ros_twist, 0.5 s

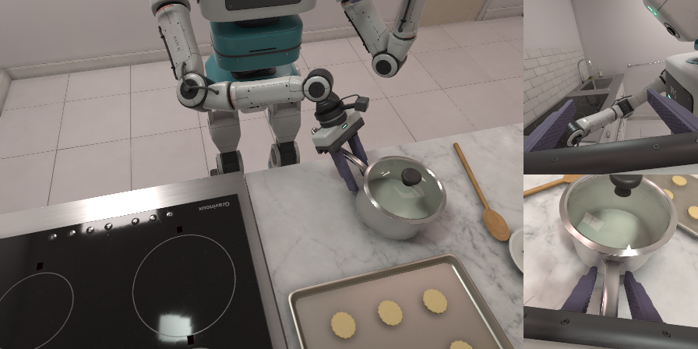R 586 142 32, 54 36 -77, 55 -84 -1, 48. L 278 131 363, 22 -97 -7, -98 -22 -3, 128. Camera 982 -211 699, -57 14 -81, 23 97 1

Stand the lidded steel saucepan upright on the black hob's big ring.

right_twist: {linear: {x: 0.000, y: 0.000, z: 0.000}, angular: {x: -0.01, y: 0.00, z: 0.00}}
right_gripper: {position: 0.000}
left_twist: {linear: {x: 0.000, y: 0.000, z: 0.000}, angular: {x: 0.00, y: 0.00, z: 0.00}}
left_gripper: {position: 0.128}
